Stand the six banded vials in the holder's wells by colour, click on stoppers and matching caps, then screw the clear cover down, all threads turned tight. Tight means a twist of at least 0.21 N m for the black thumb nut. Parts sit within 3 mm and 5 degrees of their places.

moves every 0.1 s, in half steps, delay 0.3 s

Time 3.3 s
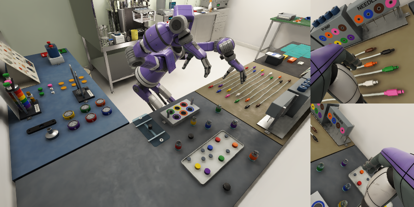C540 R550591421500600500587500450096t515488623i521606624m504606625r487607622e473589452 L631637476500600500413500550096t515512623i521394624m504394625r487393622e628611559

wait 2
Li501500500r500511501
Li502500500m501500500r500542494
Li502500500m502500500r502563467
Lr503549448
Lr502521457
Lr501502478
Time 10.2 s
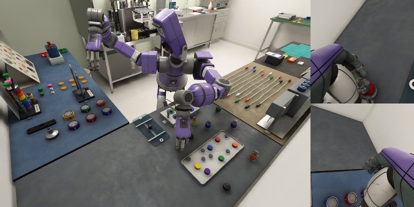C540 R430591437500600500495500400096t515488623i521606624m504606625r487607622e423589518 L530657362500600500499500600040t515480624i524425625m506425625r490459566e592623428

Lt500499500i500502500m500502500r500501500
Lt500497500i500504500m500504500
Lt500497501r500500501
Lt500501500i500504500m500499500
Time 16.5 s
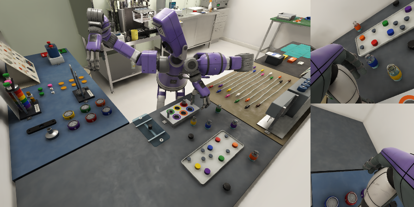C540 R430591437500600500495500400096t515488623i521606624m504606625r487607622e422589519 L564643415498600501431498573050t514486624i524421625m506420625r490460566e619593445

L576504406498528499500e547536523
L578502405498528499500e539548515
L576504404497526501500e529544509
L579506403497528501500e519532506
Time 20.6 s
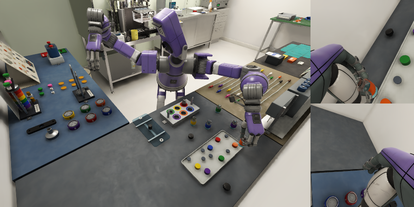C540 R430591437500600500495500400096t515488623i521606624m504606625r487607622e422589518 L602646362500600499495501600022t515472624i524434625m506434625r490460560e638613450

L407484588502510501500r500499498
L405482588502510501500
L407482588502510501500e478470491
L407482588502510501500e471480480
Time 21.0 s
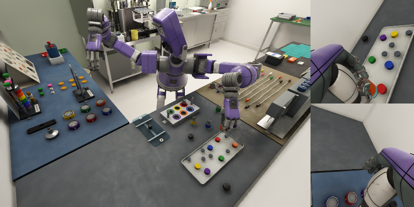C540 R430591437500600500495500400096t515488623i521606624m504606625r487607622e422589518 L583643380500600499502501600022t515472624i524434625m506434625r490459558e641609453

L407482588502512501500e460482473
L407484588502512501500
L413490584502510501500
L422516576502508501500
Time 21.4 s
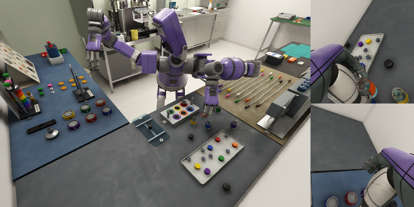C540 R430591437500600500495500400096t515488623i521606624m504606625r487607622e422589518 L564639399500600499509501600022t515472624i524434625m506434625r490458556e637605451

L440542557502506501500
L466552533
L486546512502502501500
L497528503
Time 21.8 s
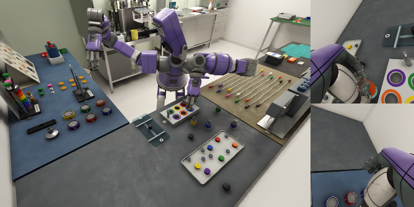C540 R429591437500600500495500400096t515488623i521606624m504606625r487607622e422589518 L547640415500600500516500599022t515472624i524434625m506434625r490458556e627600446

L500510500
hold
hold
L503512499
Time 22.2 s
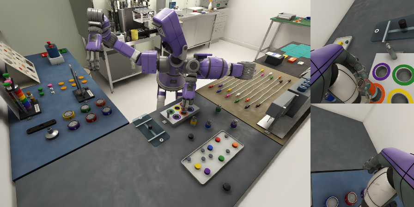C540 R430591436500600500495500400096t515488623i521606624m504606625r487607622e422589518 L544648418500600500517500599022t515472624i524434625m506434625r490458556e624603442

L502526501e503508499
L502532501e501508498
L500528500498500499500
L500526500
L500524500
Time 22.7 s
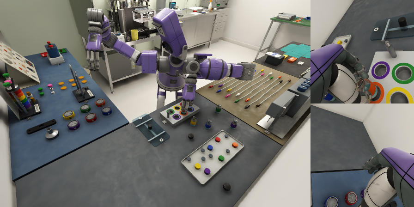C540 R430591437500600500495500400096t515488623i521606624m504606625r487607622e422589518 L544650418500600500517500599022t515472624i524434625m506434625r490458556e624604442

L500514500
hold
hold
Lt501492498i499504499m500504499
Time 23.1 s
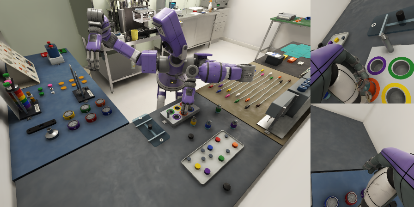C540 R430591437500600500495500400096t515488623i521606624m504606625r487607622e422589519 L544656418500600500517500599022t515472624i524434625m506434625r490458556e624606441

Lt501500500i500501500m500501500
Lt500501500i500499500m500499500
Lt500501500i500498500m500498500
Lt500501500i500497500m500497500
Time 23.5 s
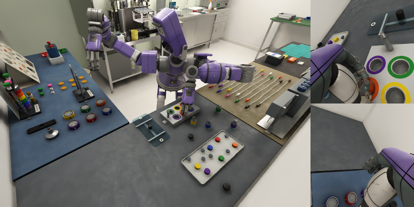C540 R430591437500600500495500400096t515488623i521606624m504606625r487607622e422589519 L544656418500600500517500599023t515472624i524434625m507434625r490458556e624607441

L500498500t500502500i500497500m500497500
L503482497t500509500i500492500m500492500r500501504
L507462490t500511500i500490500m500490500r500501505
L525452472r500501505
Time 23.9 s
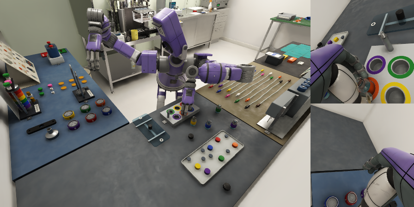C540 R430591437500600500495500400096t515488623i521606624m504606625r487607622e422589519 L544656418500600500517500599028t515474624i524431625m507431625r490458556e624607441

L544454453r500501505
L555466438r500501505
L555484440e536512524
L545492451e528508519
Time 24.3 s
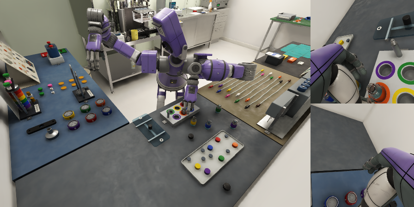C540 R429591437500600500495500400096t515488623i521606624m504606625r487607622e422589519 L547649414500600500517500599048t515485624i524421625m507421625r490459561e626605443

L529494467500500500500
L514496483
L504500495
hold
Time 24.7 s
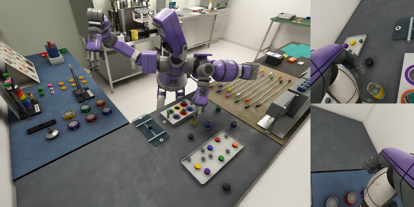C540 R430591437500600500495500400096t515488623i521606624m504606625r487607622e422589518 L558645403500600500517500599050t515486624i524421625m507421625r490460566e634607448

hold
L494516500t500495500i500505500m500505500
L487534500
L485550500t500495500i500505500m500505500
L490554499i500501500m500501500
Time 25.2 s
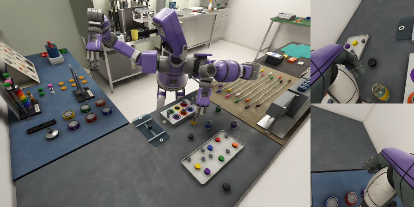C540 R430591437500600500495500400096t515488623i521606624m504606625r487607622e422589519 L559645402500600500517500599049t515485624i524421625m507421625r490460566e635607449

L494548500t500492499i499503500m500503499r500500498
L498532499t500501500i499500500m500501500r500500501
L500518500t500494499i500504499m500504499r500500499
Lt500503501i500499500m500499501r500500501
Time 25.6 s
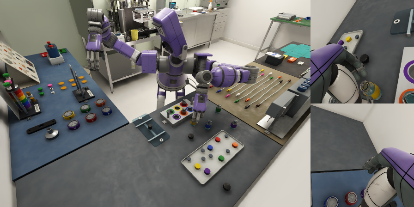C540 R430591437500600500495500400096t515488623i521606624m504606625r487607622e422589519 L556655402500600500517500599038t515480624i524426625m507426625r490460566e634611446

hold
Li500498501
Lt500497500i500502500m500503500
Lt500494500i500508500m500505500
L500498500500498500500t500494500i500505500m500505500
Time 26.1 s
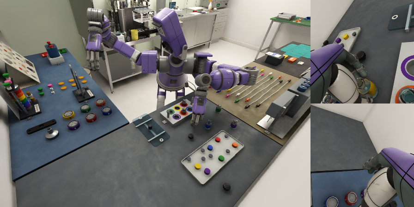C540 R430591437500600500495500400096t515488623i521606624m504606625r487607622e422589519 L556658402500600500517500599037t515479625i523427625m507427625r490460566e634613446

Lt500495500i500505500m500505500e499490502
Lt500495500i500504500m500505500
Lt500494498i500503499m500503499r500500499
Lt501487496i499506498m499505497r500500497
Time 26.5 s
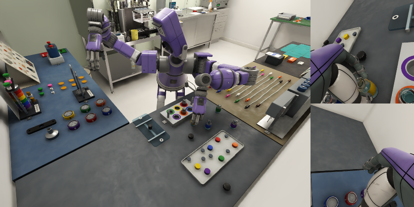C540 R430591437500600500495500400096t515488623i521606624m504606625r487607622e422589519 L556658402500600500516500599027t515474625i523432625m507432625r490460566e634613446

L500496500t502481494i499508498m499507497
L499478502i499508498r500500497
L497454501i499510497m500508497r500500497
L491428510m500509497
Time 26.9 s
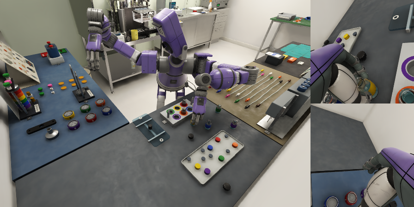C540 R430591437500600500495500400096t515488623i521606624m504606625r487607622e422589518 L556658402500600500516500599023t515472624i524434625m506434625r490460564e634612446

L483414522t501483495r500500497
L464426549e471446499
L444448577m500508497r500499497e457450491
L431474592e443472474
